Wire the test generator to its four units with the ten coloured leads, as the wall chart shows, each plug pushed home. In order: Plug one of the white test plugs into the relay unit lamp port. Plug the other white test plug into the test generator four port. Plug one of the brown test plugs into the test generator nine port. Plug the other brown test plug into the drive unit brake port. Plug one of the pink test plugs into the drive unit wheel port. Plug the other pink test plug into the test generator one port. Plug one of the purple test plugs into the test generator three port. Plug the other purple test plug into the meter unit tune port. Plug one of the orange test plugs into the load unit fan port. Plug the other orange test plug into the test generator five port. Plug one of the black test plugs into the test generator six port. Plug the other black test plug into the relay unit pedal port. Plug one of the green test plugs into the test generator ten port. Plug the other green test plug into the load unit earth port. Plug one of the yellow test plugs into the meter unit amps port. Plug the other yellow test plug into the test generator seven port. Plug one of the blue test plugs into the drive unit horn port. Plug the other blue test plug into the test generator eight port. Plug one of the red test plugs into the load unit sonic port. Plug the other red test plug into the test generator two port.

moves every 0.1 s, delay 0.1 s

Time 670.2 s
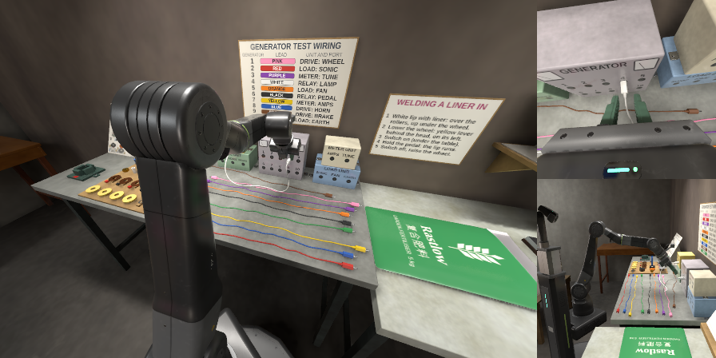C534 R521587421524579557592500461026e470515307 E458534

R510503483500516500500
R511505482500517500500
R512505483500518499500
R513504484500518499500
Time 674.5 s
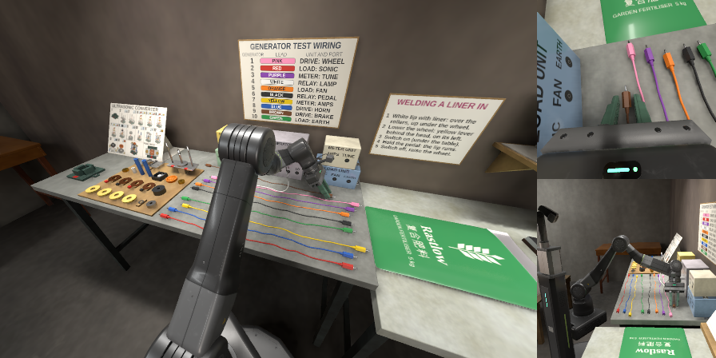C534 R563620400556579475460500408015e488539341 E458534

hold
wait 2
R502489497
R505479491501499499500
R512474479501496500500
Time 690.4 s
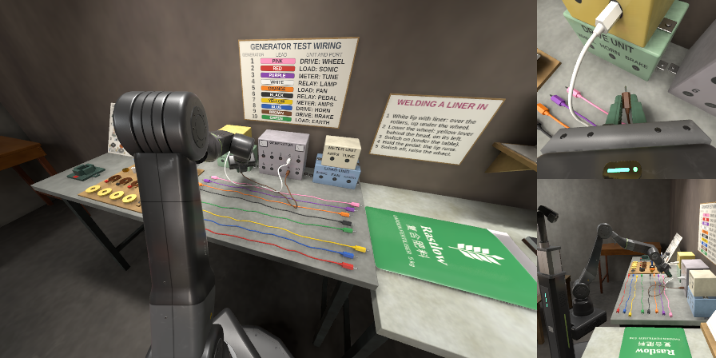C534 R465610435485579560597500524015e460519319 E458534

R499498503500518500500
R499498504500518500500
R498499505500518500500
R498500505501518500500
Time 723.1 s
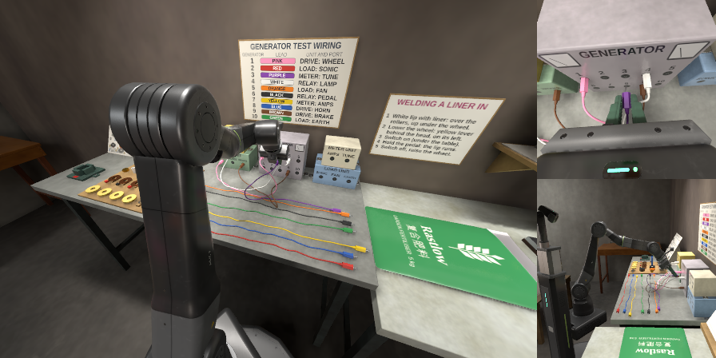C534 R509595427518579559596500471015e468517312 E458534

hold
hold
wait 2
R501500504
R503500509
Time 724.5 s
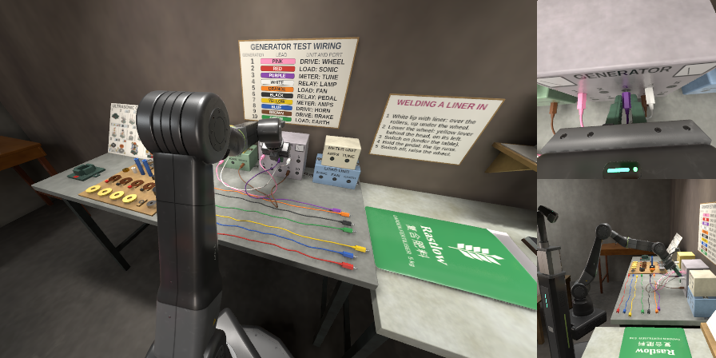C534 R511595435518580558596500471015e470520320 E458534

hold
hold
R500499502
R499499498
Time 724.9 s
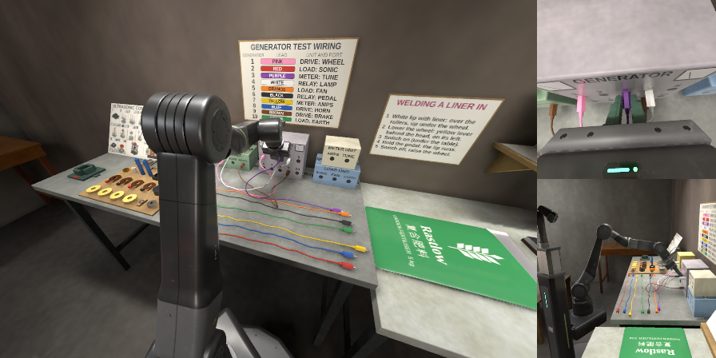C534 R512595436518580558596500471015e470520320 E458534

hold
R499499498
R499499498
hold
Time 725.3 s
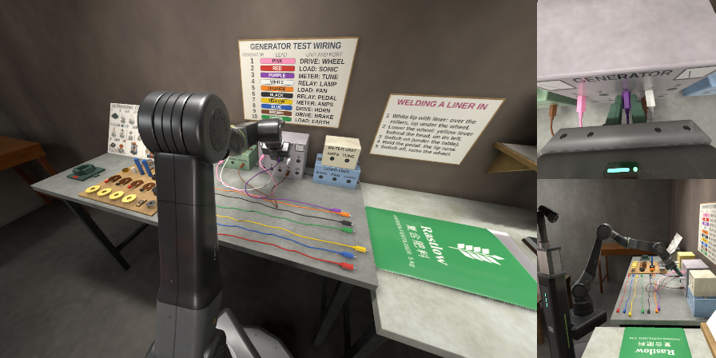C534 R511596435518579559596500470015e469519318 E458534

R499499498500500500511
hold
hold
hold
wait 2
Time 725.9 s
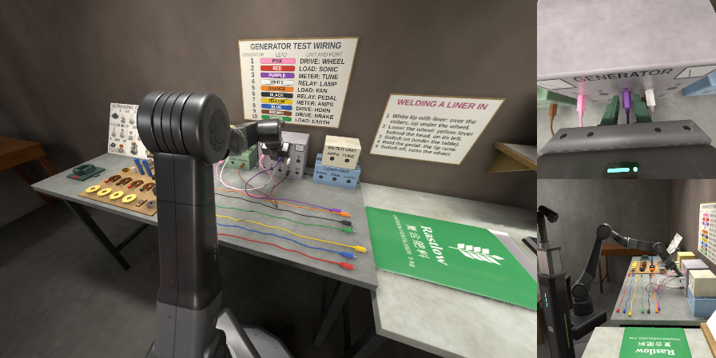C534 R511595435518579559596500470026e469519318 E458534

R500498498
R498492493
R496484488
R496479483500501500500
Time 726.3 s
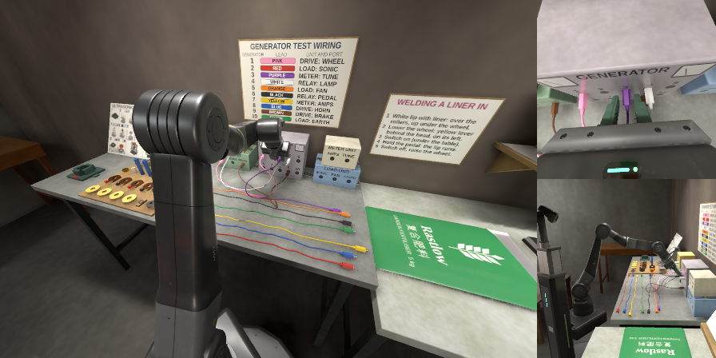C534 R510592432518579559596500470026e468518315 E458534

R498479479500503500500
R503486479500507500500
R509495480500511500500
R514502480500515500500
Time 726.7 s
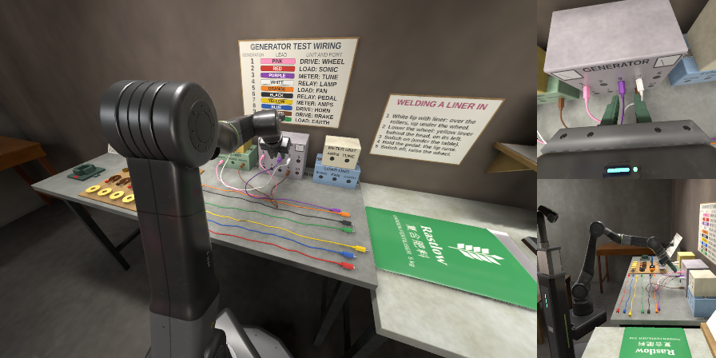C534 R512586424524579557592500461026e467515307 E458534

R517504479500517500500
R518505478500518500500
R519505478500518500500
R519505478500518499500
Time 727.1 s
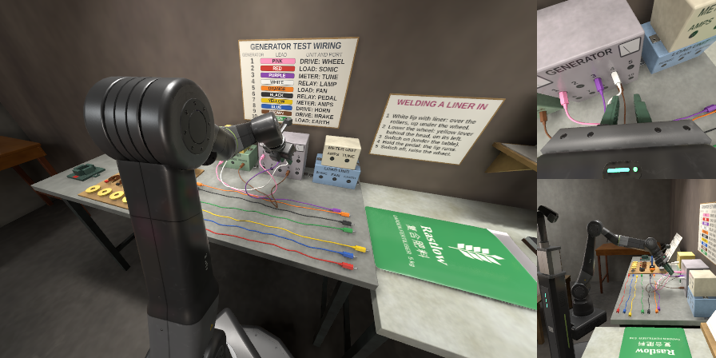C534 R520589415538579549579501438026e467514304 E458534

R519505478499518499500
R518505479500518500500
R518505480500518500500
R518505480500518500500
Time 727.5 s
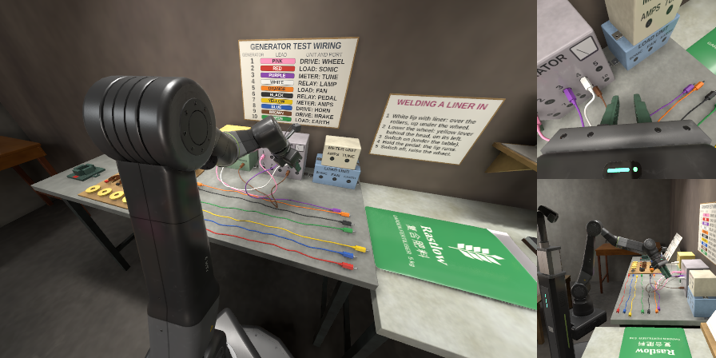C534 R529591406550579537559500419026e468514304 E458534

R519505480500518500500
R519505480500518500500
R518505480500518500500
R518505481500518499500
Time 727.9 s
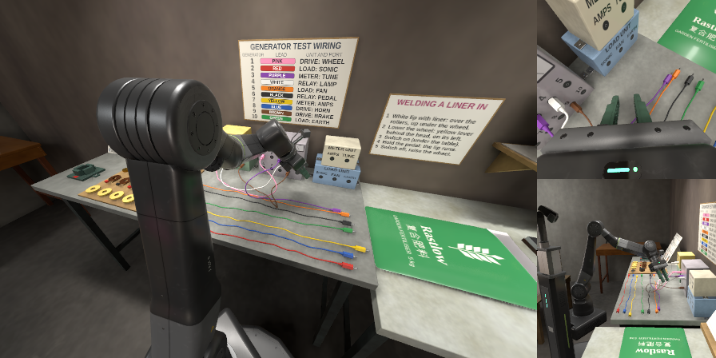C534 R537594397557579522534501406026e470514306 E458534

R519505481499518499500
R519505482499518500500
R519504482500518500500
R518505482500518500500
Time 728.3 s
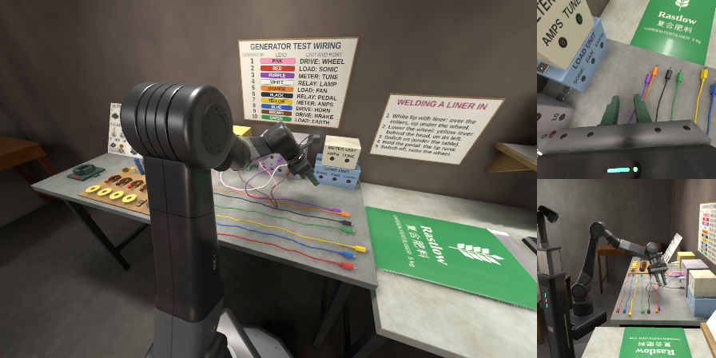C534 R546596389561579505508500400026e473516310 E458534

R518505482500518500500
R519505483500518500500
R518506484500517500500
R517510486500514500500
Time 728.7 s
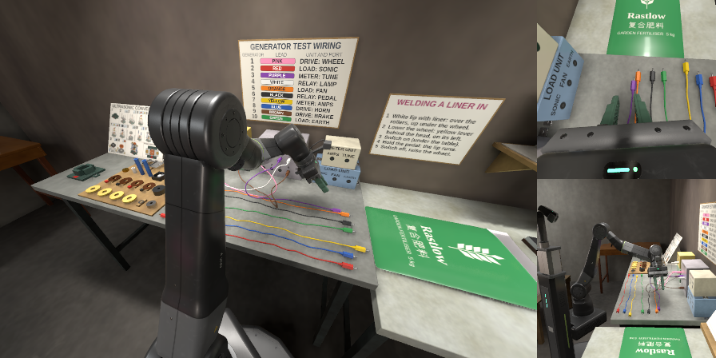C534 R554599382560579488481500402026e477519315 E458534

R516516488500510499500
R513518492500506499500
R508516495500503500500
R504509497
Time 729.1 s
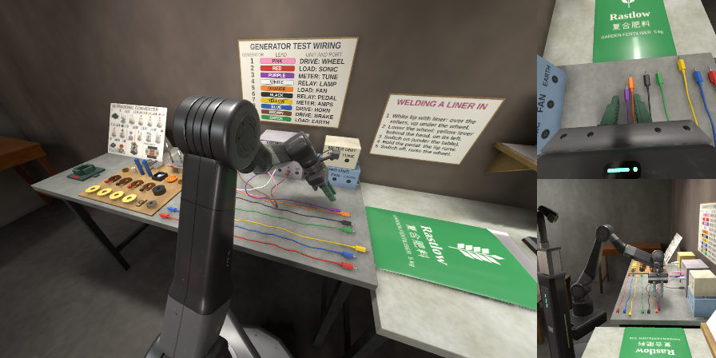C534 R560607378559579482470500405026e481522319 E458534

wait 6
R499500500
hold
hold
hold
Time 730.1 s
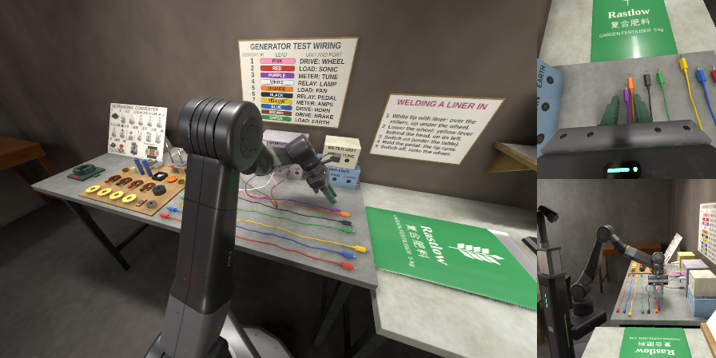C534 R560607379559579482470500405026e482522319 E458534

R503505498500500500496
R507512497
R509518497
R508520497500501500500
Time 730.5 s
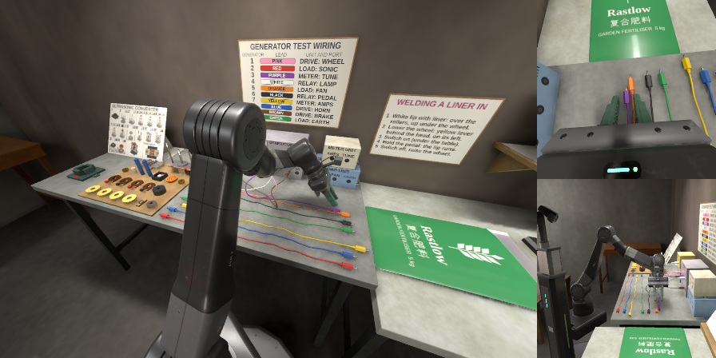C534 R563613378558579482470500405022e484523321 E458534

R505518498
R502513499
R500506502
R501501505
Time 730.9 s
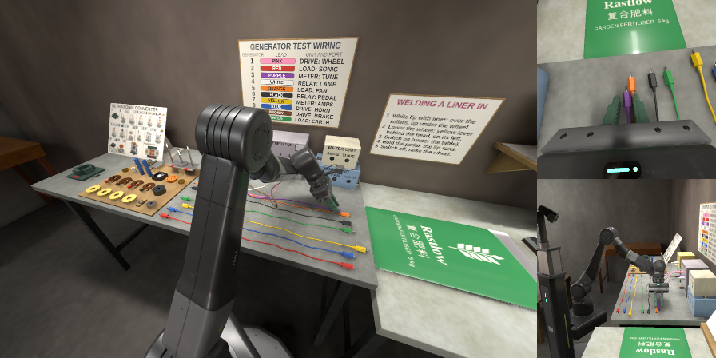C534 R564618378558579481469500405022e486525324 E458534

R502499508
R502500507
R501503504
R500505502
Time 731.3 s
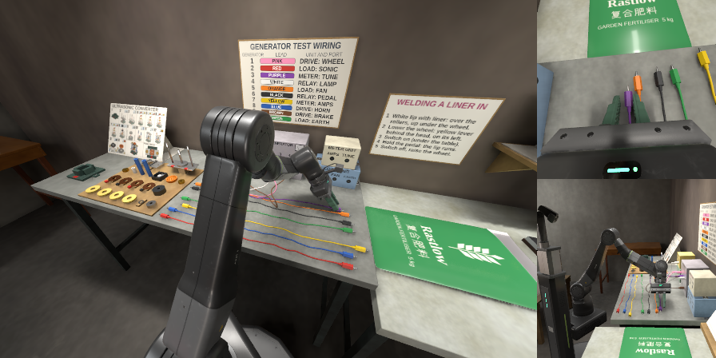C534 R565619381558579481469500405022e487527326 E458534

hold
hold
R499499499
hold
hold
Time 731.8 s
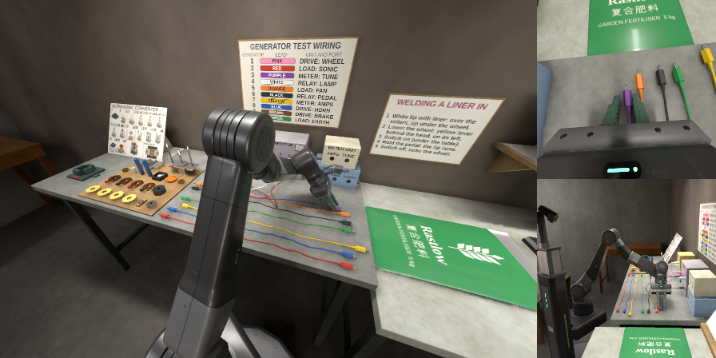C534 R565620381558579481469500405022e487527327 E458534

R500500499
R501500499
hold
hold
R499499499500500499478
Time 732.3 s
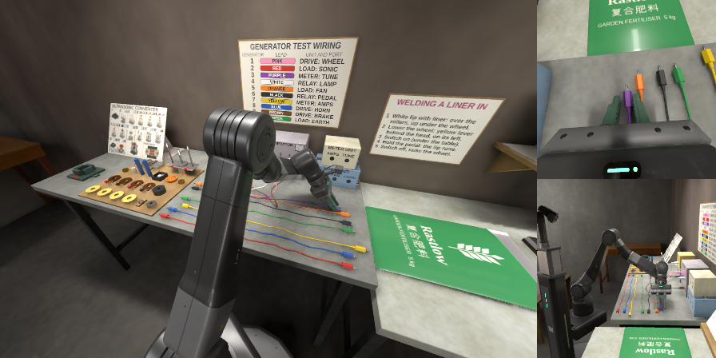C534 R566620381558579481469500405022e487527327 E458534

hold
hold
hold
R500498500
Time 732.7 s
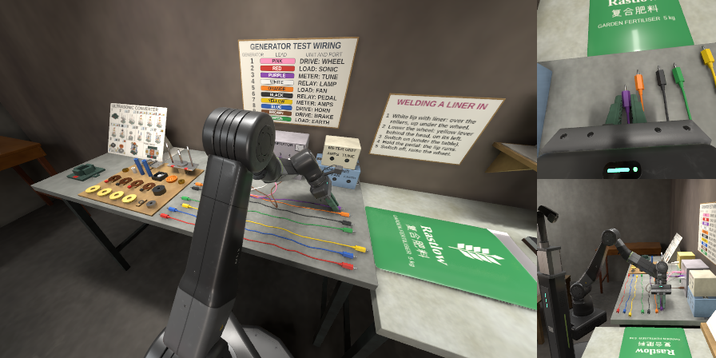C534 R566620381559579481469500405015e487527327 E458534

R500491500500499500500
R500484501500497500500
R501483502500493500500
R502486504500489500500
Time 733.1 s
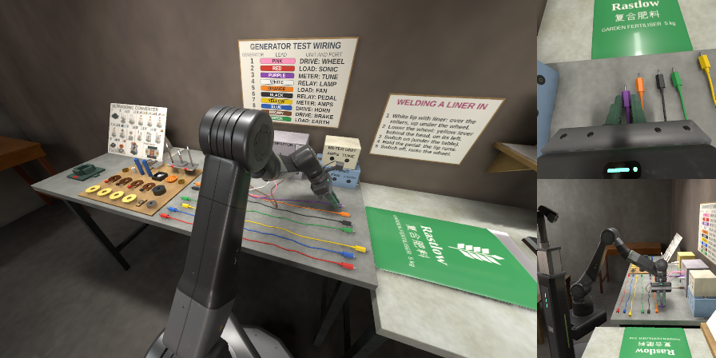C534 R566614382560579486477500403015e486526324 E458534

R504486506500486500500
R504484507500483500500
R504483508500481500500
R504483508500481500500
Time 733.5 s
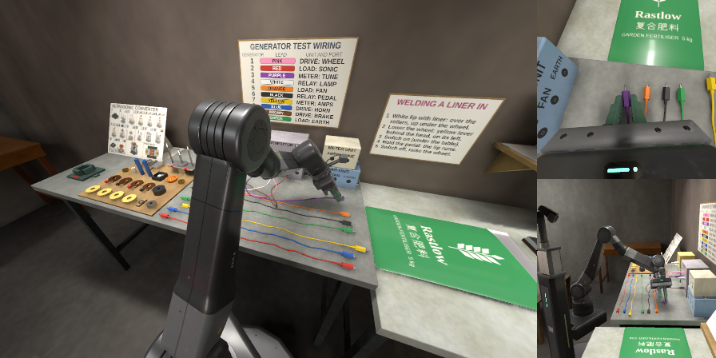C534 R568608385562579499499500400015e484522319 E458534

R505483508501481500500
R505482508501481500500
R504482507500482500500
R503483508500482500500
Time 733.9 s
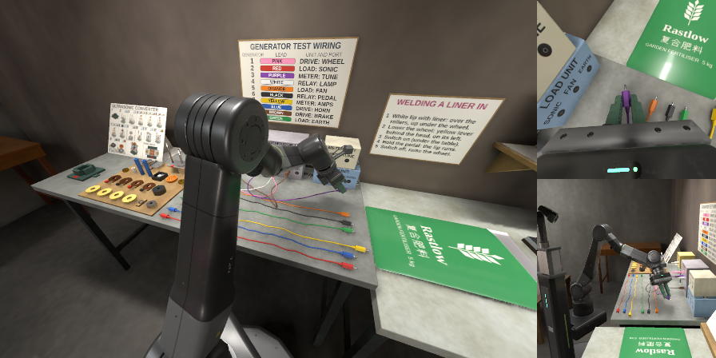C534 R570601389559579517527500404015e483519313 E458534

R503483508500481500500
R504483508500481500500
R504483507500481500500
R503482508500481500500
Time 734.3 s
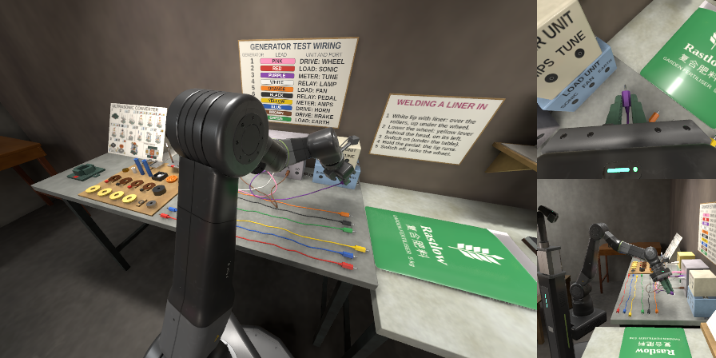C534 R572593393551579535557500418015e483517309 E458534

R503482508500481500500
R503484507500482500500
R503484507500481500500
R503483507500481500500
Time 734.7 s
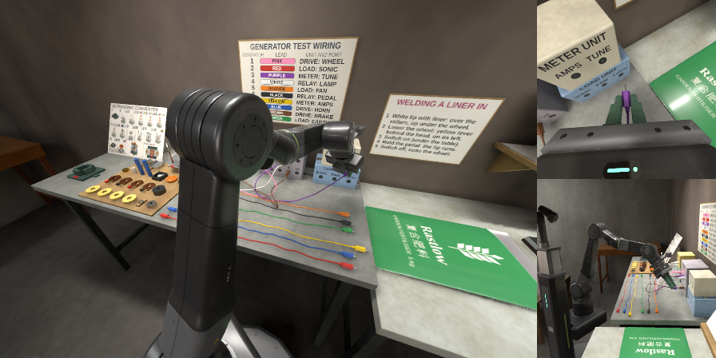C534 R574587396541579546575500434015e485517307 E458534

R503484508500482500500
R503488509500482500500
R504498514500482500500
R505508518500483500500
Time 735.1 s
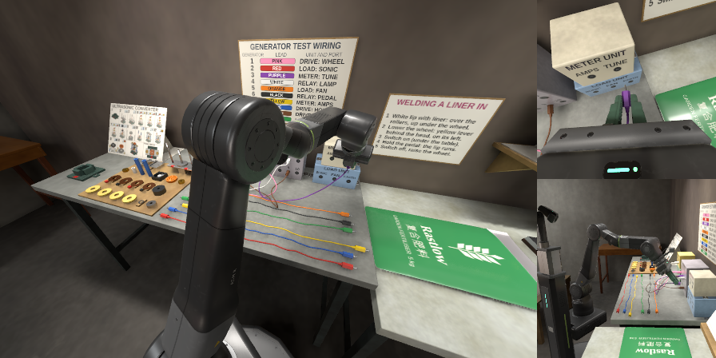C534 R576583402525579556592500460015e490519309 E458534

R504512517500487500500
R503509512501491500500
R501504506
R499501501500499500500
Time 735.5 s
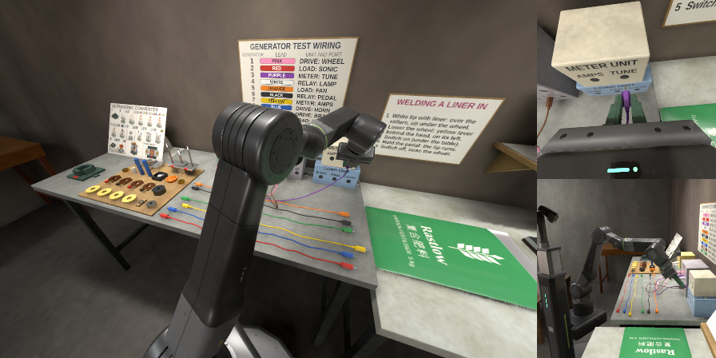C534 R577587407518579559595501470015e496523313 E458534

hold
hold
hold
R501500504
R502500508
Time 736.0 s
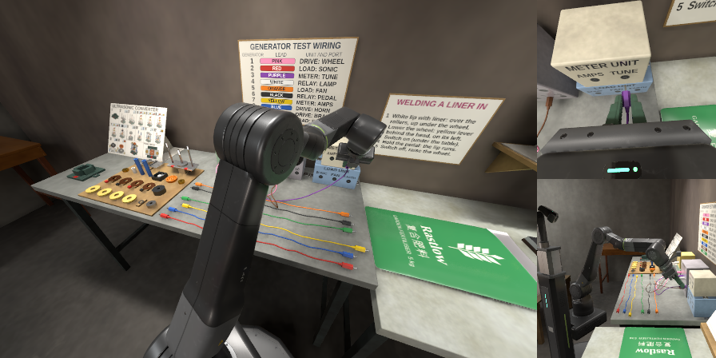C534 R577587407518579559596500470015e496523314 E458534

R502500509
R502499507
R502499507
R502499508
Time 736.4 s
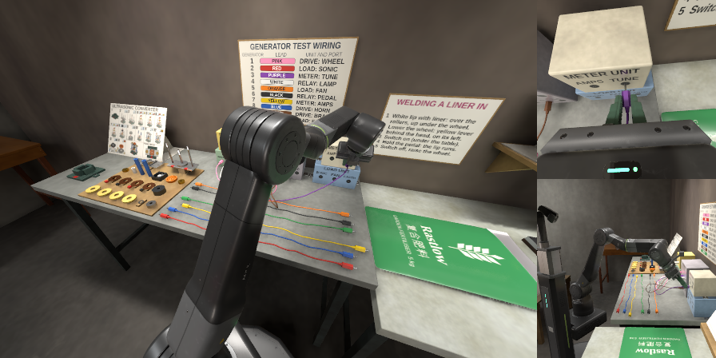C534 R578587411518579559596500470015e498525316 E458534

R502500509
R502500510
R502500510
R502500510501500499500
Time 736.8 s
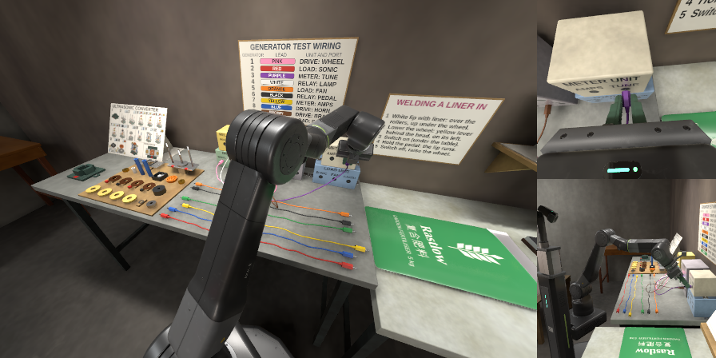C534 R579587413517580558596501470015e499527319 E458534

R501500507
R501500506
R500500503
R499500499
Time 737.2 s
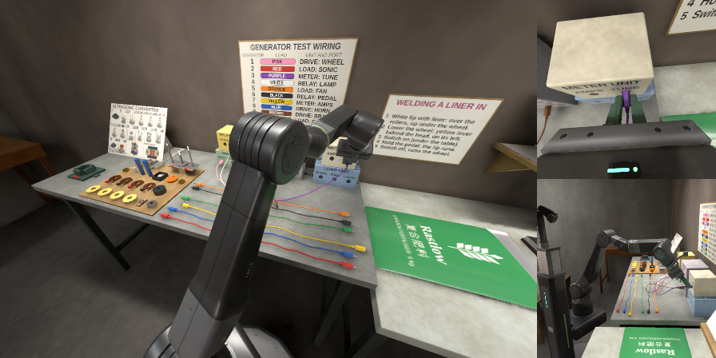C534 R579587414518580558596500470015e499527320 E458534

R499500498
hold
hold
R498500499500500500511
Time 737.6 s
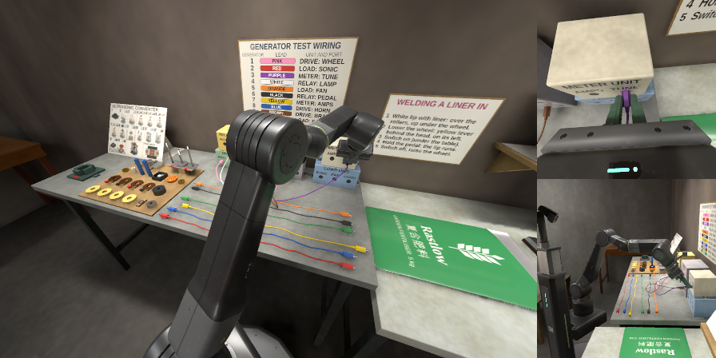C534 R579587413518579559596500470015e499527318 E458534

hold
hold
hold
R499495496
